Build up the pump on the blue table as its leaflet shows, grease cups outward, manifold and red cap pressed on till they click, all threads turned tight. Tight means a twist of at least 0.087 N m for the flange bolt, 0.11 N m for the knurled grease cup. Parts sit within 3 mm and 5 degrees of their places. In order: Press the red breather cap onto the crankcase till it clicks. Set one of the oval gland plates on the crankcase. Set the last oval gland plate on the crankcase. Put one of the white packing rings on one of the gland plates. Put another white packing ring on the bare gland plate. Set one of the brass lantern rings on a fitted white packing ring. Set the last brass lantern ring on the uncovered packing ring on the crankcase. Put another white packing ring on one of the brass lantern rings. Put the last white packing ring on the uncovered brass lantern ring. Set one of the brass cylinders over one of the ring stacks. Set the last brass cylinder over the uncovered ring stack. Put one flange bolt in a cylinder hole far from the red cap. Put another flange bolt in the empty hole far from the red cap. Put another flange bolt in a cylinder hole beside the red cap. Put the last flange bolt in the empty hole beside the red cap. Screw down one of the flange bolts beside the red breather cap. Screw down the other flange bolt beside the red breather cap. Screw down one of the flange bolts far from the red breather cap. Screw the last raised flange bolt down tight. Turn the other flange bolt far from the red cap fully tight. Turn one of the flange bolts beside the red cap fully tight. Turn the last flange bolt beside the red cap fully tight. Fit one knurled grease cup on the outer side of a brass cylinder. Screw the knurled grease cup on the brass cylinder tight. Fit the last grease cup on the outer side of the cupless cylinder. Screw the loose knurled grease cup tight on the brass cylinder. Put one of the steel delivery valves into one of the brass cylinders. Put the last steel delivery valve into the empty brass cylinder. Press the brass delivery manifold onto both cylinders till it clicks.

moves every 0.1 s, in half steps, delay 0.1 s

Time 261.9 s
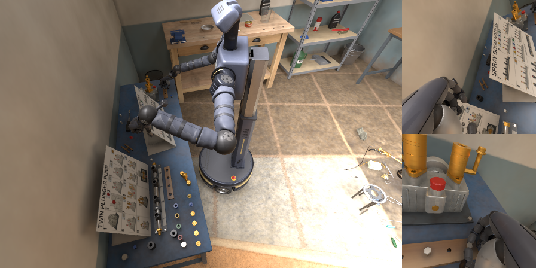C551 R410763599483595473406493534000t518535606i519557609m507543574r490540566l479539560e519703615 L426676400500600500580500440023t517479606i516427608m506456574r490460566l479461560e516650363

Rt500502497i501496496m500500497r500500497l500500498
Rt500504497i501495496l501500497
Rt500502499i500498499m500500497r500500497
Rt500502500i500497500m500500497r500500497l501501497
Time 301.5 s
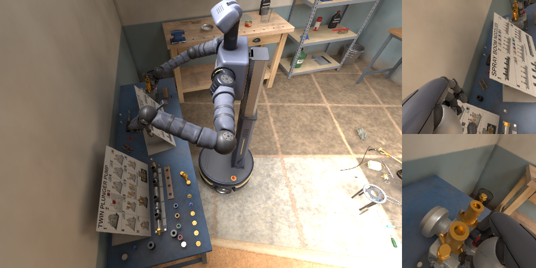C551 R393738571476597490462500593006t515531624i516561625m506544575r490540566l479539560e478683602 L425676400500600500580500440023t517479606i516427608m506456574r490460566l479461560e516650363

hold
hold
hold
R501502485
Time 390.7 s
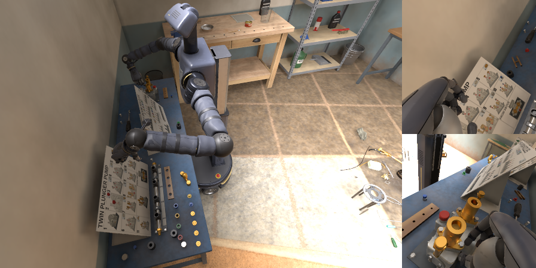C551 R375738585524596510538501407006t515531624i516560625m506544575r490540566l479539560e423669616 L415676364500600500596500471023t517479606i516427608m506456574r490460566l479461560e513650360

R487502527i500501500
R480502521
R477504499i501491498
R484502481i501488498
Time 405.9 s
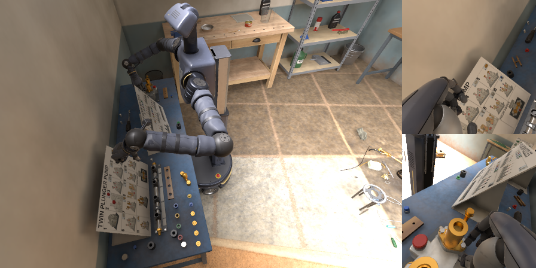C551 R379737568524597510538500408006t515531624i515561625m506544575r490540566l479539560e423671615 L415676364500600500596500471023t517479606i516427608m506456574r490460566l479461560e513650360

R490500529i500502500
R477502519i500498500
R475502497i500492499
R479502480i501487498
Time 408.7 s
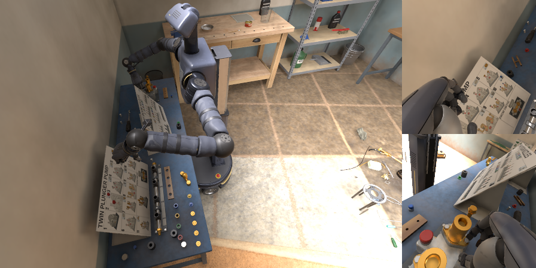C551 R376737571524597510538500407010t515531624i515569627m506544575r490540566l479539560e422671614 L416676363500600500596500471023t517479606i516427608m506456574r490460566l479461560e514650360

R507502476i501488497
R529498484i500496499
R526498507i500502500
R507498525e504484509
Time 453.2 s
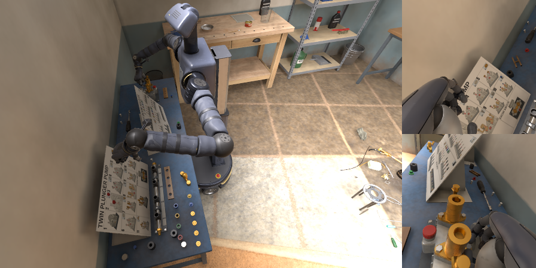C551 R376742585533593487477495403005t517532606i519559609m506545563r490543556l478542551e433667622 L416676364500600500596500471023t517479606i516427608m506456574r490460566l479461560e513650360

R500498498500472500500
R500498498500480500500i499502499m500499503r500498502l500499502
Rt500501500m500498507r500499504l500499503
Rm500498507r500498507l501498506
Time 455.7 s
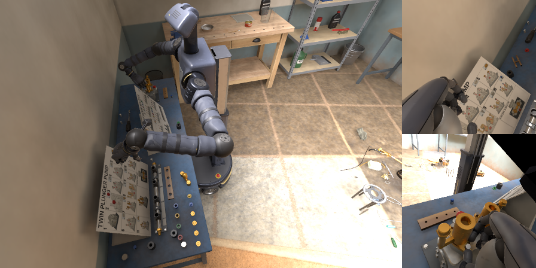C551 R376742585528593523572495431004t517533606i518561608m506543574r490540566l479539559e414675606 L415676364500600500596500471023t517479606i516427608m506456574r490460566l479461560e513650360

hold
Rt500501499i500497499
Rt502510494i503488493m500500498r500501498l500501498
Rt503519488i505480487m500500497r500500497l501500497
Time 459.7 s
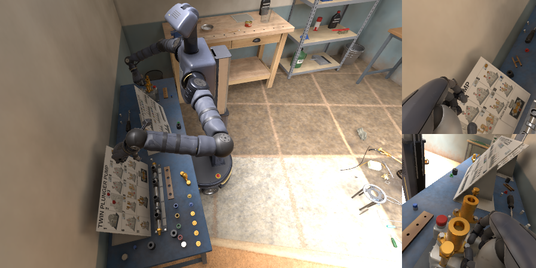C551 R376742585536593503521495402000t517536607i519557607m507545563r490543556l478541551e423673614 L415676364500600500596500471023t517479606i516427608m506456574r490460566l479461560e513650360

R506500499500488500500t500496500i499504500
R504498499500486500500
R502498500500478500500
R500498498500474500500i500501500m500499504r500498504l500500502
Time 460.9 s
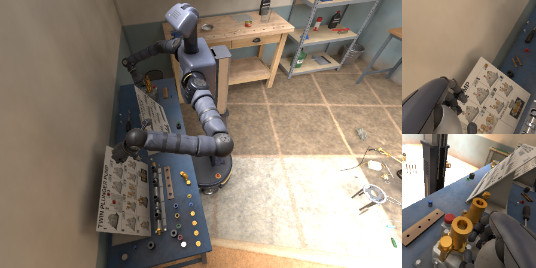C551 R376741585535593510540495408006t518532606i518562607m507543573r490541564l478539559e419674611 L415676364500600500596500471023t517479606i516427608m506456574r490460566l479461560e513650360

R492470510502526500500r500499501
R485466517502544500500r500499501
R480466521502558500500
R477466525502566500500
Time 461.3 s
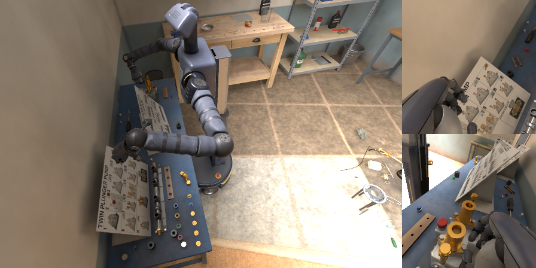C551 R373734588537593501511496401006t518532606i518562607m507543574r490540566l479539559e424670616 L415676364500600500596500471023t517479606i516427608m506456574r490460566l479461560e513650360

R477466525500568498500
R477464525500570498500
R477466525500570500500
R477466525500570500500
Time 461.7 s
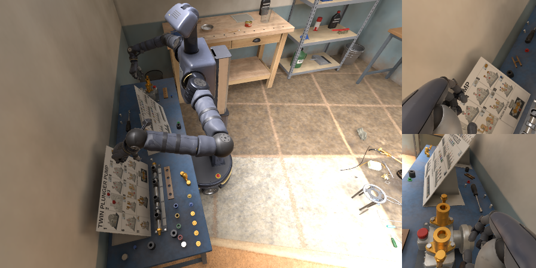C551 R368727592533593483461497408006t518532606i518562607m507543574r490540566l479539559e433663623 L415676364500600500596500471023t517479606i516427608m506456574r490460566l479461560e513650360

R477464525500570498500
R479464525500570498500
R478466523500568498500
R480468522500566498500
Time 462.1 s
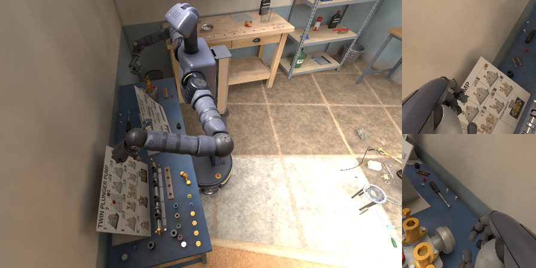C551 R363719597522592468421498439006t518532606i518562607m507543574r490540566l479539559e444651628 L415676364500600500596500471023t517479606i516427608m506456574r490460566l479461560e513650360

R482472520500560500500
R485476517500552500500
R486478513500544500500e526468505
R488482511500536500500
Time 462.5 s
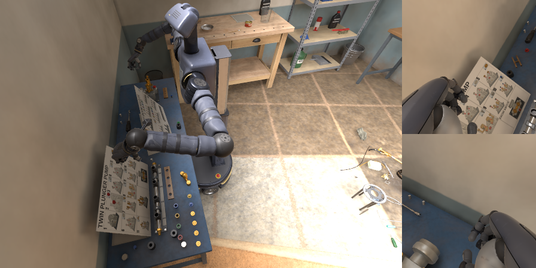C551 R359714600509592462403499474006t518532606i518562607m507543574r490540566l479539559e450641630 L415676364500600500596500471023t517479606i516427608m506456574r490460566l479461560e513650360

R491486508498528500500
R495490507500520500500
R497494505500512500500
R498498500
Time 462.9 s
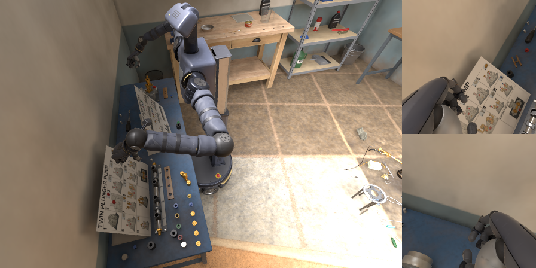C551 R357711602503592460401499490006t518532606i518562607m507543574r490540566l479539559e453638630 L415676364500600500596500471023t517479606i516427608m506456574r490460566l479461560e514650360

hold
hold
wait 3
B495500503
B485500508
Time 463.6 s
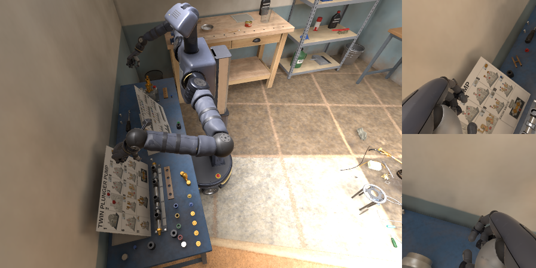C551 R357711602503592460400499490006t518532606i518562607m507543574r490540566l479539559e453638630 L416676364500600500596500471023t517479606i516427608m506456574r490460566l479461560e515650360

B474500514
B464499520
R508494500 L513496501 B455499525
B448499529
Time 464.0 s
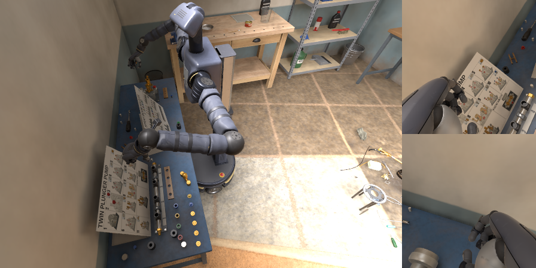C551 R363712597505592461401499485006t518532606i518562607m507543574r490540566l479539559e459638631 L434676363500600500597500476023t517479606i516427608m506456574r490460566l479461560e536650365

B441498532
B436498537
B433498537
L504498501 B431498538
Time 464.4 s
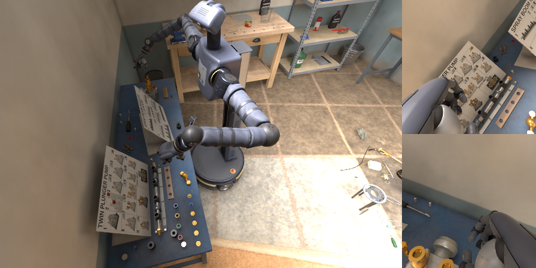C551 R379712590509592461403499475006t518532606i518562607m507543574r490540566l479539559e471638633 L472676364500600500599500485023t517479606i516427608m506456574r490460566l479461560e575650376

B431497539
B433497538
B437498534
B442498531
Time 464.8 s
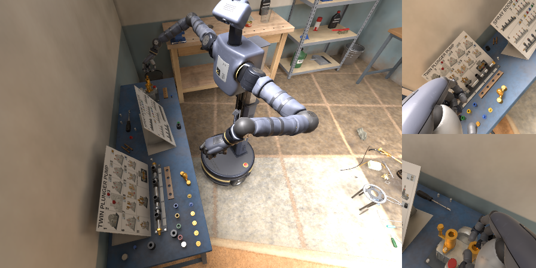C551 R398711584513592463407499464006t518532606i518562607m507543574r490540566l479539559e484638637 L517676369500600500600500497023t517479606i516427608m506456574r490460566l479461560e616650393

B449498528
B458499524
B467499517
R496502499 L491502498 B477499512
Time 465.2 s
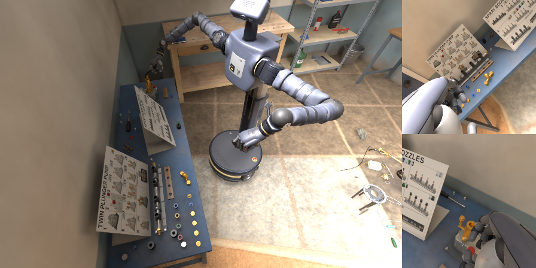C551 R411711581516592464410498457006t518532606i518562607m507543574r490540566l479539559e492638640 L547676377499600500600501505023t517479606i516427608m506456574r490460566l479461560e642650407

B487500507
hold
hold
hold
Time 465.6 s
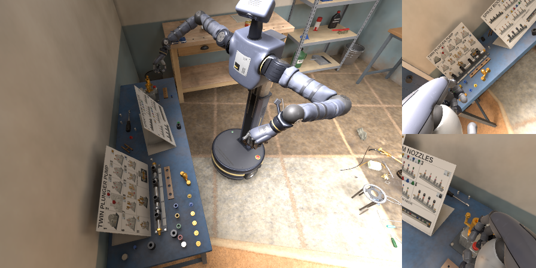C551 R415711581516592464410499456006t518532606i518562607m507543574r490540566l479539559e494638641 L553676379499600500600501506023t517479606i516427608m506456574r490460566l479461560e646650409

hold
hold
hold
hold
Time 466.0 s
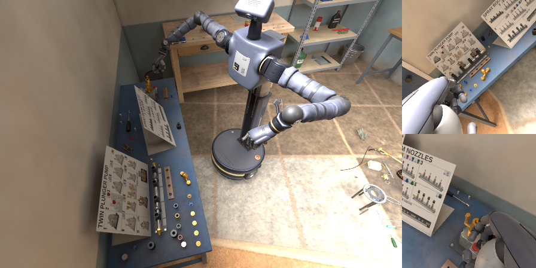C551 R414711581517592464410499456006t518532606i518562607m507543574r490540566l479539559e493638641 L553676378500600500600500507023t517479606i516427608m506456574r490460566l479461560e646650409

hold
hold
hold
R493500504500510500500
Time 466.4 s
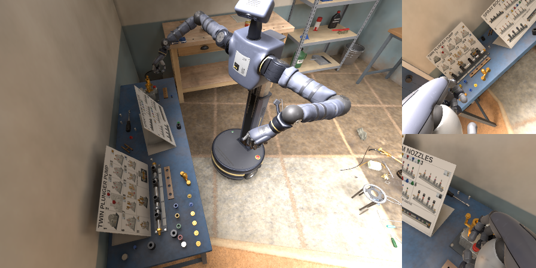C551 R414711580517592464410499456006t518532606i518562607m507543574r490540566l479539559e493638640 L552676378500600500600500507023t517479606i516427608m506456574r490460566l479461560e646650409

R479502508500524500500
R466504513500538498500
R458504515500550498500
R458504515500552498500
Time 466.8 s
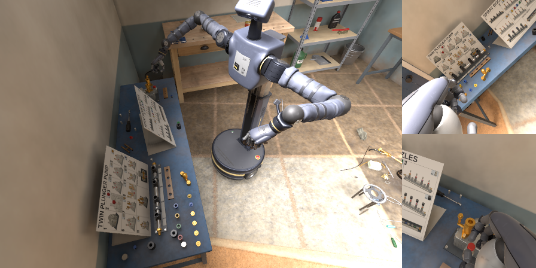C551 R408712582510592461403500475006t518532606i518562607m507543574r490540566l479539559e492636640 L553676378500600500600500507023t517479606i516427608m506456574r490460566l479461560e646650409

R462504512498548500500e483486487
R462504512498546500500e483498489
R464508512498548498500e486514493
R462510512498552498500
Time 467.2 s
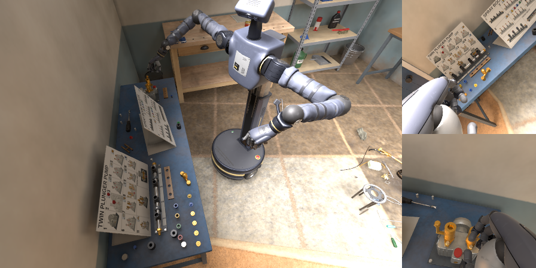C551 R400713585496591459400500510006t518532606i518562607m507543574r490540566l479539559e489636638 L553676378500600500600500507023t517479606i516427608m506456574r490460566l479461560e646650409

R464516512500556500500
R464522512500564500500
R468532511498570500500
R475542507498572502500
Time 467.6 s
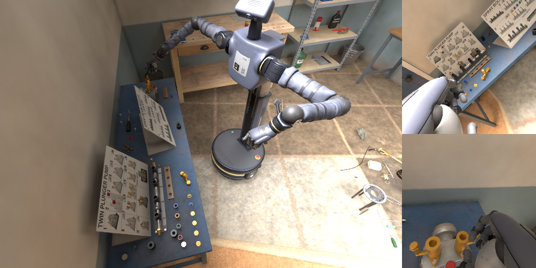C551 R392717588481591463414502550006t518532606i518562607m507543574r490540566l479539559e486653636 L553676378500600500600500507023t517479606i516427608m506456574r490460566l479461560e646650409

R484550501498570500500
R495556497498566500500
R501558496500562500500
R503554493500556500500
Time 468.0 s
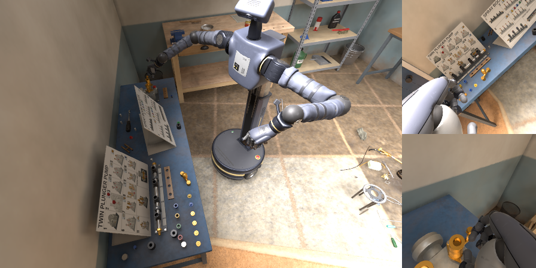C551 R388728589464590475448503585006t518532606i518562607m507543574r490540566l479539559e482675626 L553676378500600500600500507023t517479606i516427608m506456574r490460566l479461560e646650409

R503548493498548500500e480558443
R501540496500538500500e484540452
R502532498500530500500
R502528498500520500500
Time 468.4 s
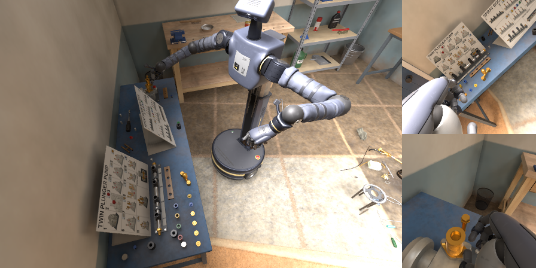C551 R388737589458590488478503598006t518532606i518562607m507543574r490540566l479539559e478685616 L553676378500600500600500507023t517479606i516427608m506456574r490460566l479461560e646650409

R502520498500510500500
R500510498500504500500
R500504500
hold
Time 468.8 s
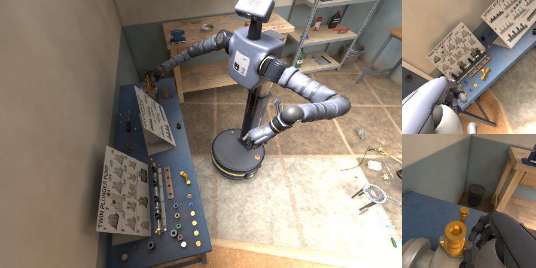C551 R388741588457590491485503599006t518532606i518562607m507543574r490540566l479539559e478687613 L553676378500600500600500507023t517479606i516427608m506456574r490460566l479461560e646650409

hold
R500498502500482500500
R498500502500464500500
R499500504500454500500
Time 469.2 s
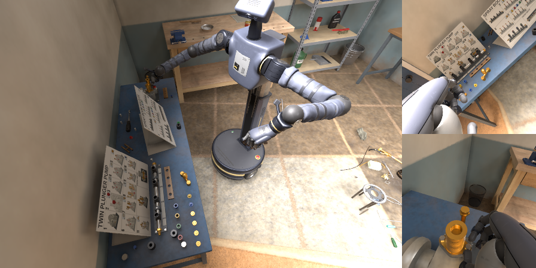C551 R388741588458590487477503597006t518532606i518562607m507543574r490540566l479539559e480685617 L552676378500600500600500507023t517479606i516427608m506456574r490460566l479461560e646650409

R498500502500452500500
R498498502500456500500
R498500500500464500500
R498502500500476500500
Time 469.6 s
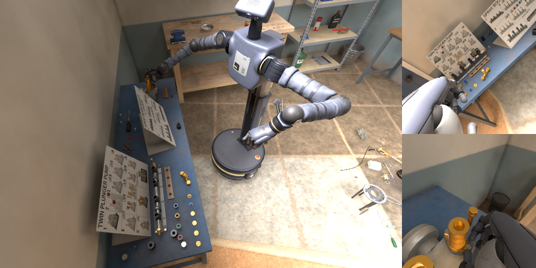C551 R388741588464590475447503585006t518532606i518562607m507543574r490540566l479539559e483678625 L553676378500600500600500507023t517479606i516427608m506456574r490460566l479461560e646650409

R498506500500484500500
hold
hold
hold
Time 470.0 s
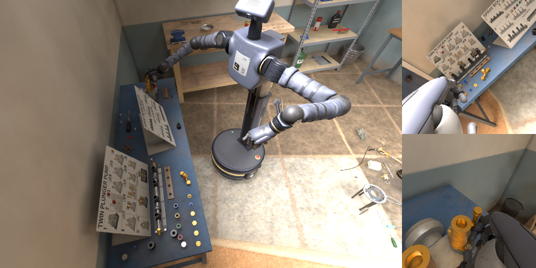C551 R388742588467590471439503579006t518532606i518562607m507543574r490540566l479539559e483677626 L553676378500600500600500507023t517479606i516427608m506456574r490460566l479461560e646650409

Rt500505500i500496501
hold
Ri501495500
Rt500498500i501494500
hold
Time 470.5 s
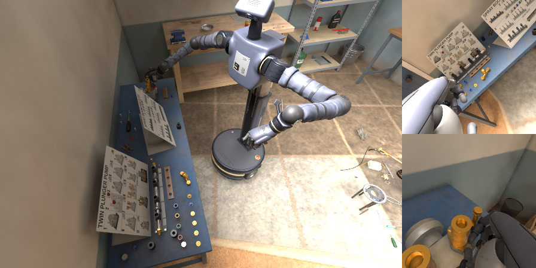C551 R388741588467590471439503579001t518535607i519558608m507543574r490540566l479539559e483677626 L553676378500600500600500507023t517479606i516427608m506456574r490460566l479461560e646650409

Ri500497500
Rt501509495i502492494m500500499r500500499l500500499
Rt502519489i503485488m500500497r500500497l500500498
R502500498t502520488i503483486l501500497
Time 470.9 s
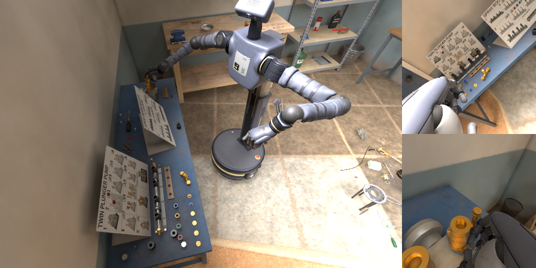C551 R388742589467590471439503579000t518534606i520555608m507543573r490540565l479539559e484677627 L553676379500600500600500507023t517479606i516427608m506456574r490460566l479461560e646650409

Ri503482486m500500497r500500497
Rt501515491i502485489m500500497r500500497l501501497
Rt501514492i503486490m500500497
Rt500511493i502488492m500500497r500500497l500500498
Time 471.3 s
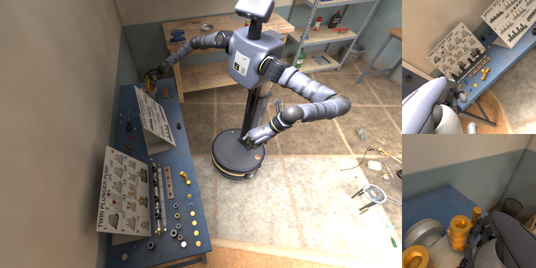C551 R388742588467590471439503579000t519535606i519555608m507543569r490540561l479539555e484677627 L553676379500600500600500507023t517479606i516427608m506456574r490460566l479461560e646650409

Rt501514492i503486490m500500497r500501497l500500498
Rt501516490i504484488m500500497l500500498
R502502498500508500500t502520487i505481485m500500497r500501498l500501498
R502504498500524500500t502522485i505479483r500501498
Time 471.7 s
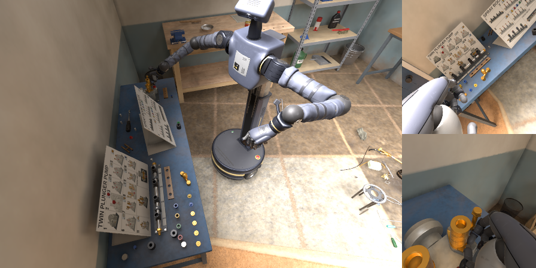C551 R388742588467590472439503579000t518535606i519556608m507544565r490541558l479540553e483677626 L553676378500600500600500507023t517479606i516427608m506456574r490460566l479461560e646650409

R502504498500536500500t502523484i505478482m500501498l500501499e486526472
R502504498500540500500r499501499l500501499
R502504498500540498500m500501499r499501499
R502504498500538498500i505478482l500501499
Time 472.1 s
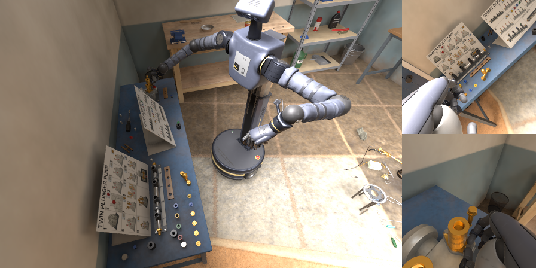C551 R388742588460590481461503592000t518535606i519556608m507544563r490542557l478541551e481683620 L553676378500600500600500507023t517479606i516427608m506456574r490460566l479461560e646650409

R501504496500540500500
R499504496500540500500
R502504498500540500500
R502504498500540500500
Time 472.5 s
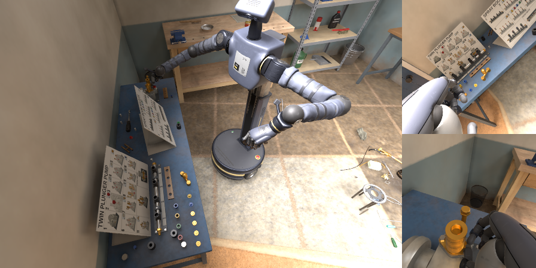C551 R388741589457590492488503599000t518535606i519556608m507545563r490542556l478542551e477689611 L553676378500600500600500507023t517479606i516427608m506456574r490460566l479461560e646650409

R504506497500540500500
R504506497500536498500
R505504497500532498500
R505506497500528500500
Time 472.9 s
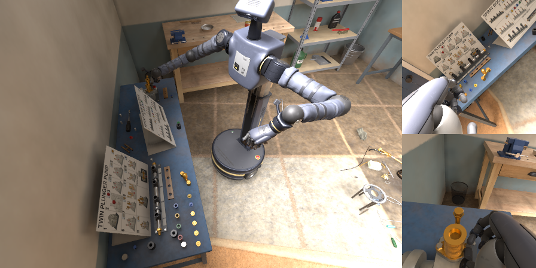C551 R388741589456590504515503599000t518535606i519556608m507545563r490542556l478542551e473691601 L553676378500600500600500507023t517479606i516427608m506456574r490460566l479461560e646650409

R505506497500522500500
R505504497500518498500
R505504495500518498500
R505506495500518498500
